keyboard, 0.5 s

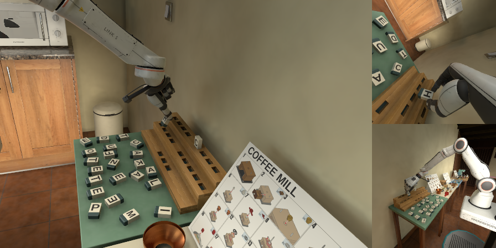R -39 461 978, 47 85 22, -41 -1 91, 12, tips 21 44 176, 21 90 178, 10 64 89, -14 61 80, -31 60 73. Base. Camera 620, 4 46 89, 100 -8 0

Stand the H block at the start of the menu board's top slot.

> d17 r7 w68 i8 e1 l19 x12
